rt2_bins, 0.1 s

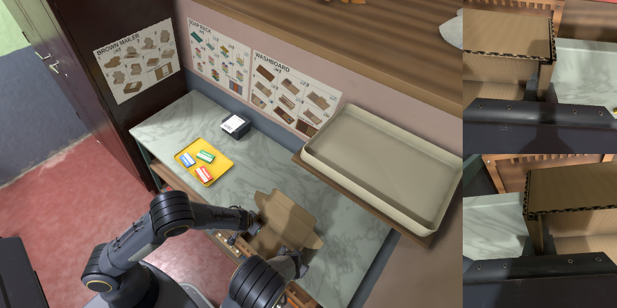R 543 -192 821, 46 0 -89, 0 100 0, 9. L 541 18 822, 44 1 -90, 0 100 1, 9. Base. Camera 180 -199 1845, 44 41 -80, 69 -73 0

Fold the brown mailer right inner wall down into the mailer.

0 129 128 127 128 115 128 244 128 128 128 128 128 128 254 128 128 128
